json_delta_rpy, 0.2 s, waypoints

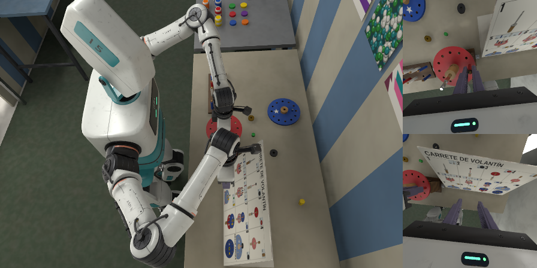R 379 -249 315, 0 0 -100, -8 -100 0, 48. L 390 -14 193, 0 1 -100, -9 -100 -1, 13. Base. Camera 358 -588 1226, -5 49 -87, 100 -4 -8

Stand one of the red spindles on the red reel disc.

{"left": {"position": {"x": 0.0, "y": 0.0, "z": 0.9}, "grip": 0.19}, "base": {"forward": 0.0, "left": 0.1, "turn_left": 0.0}}
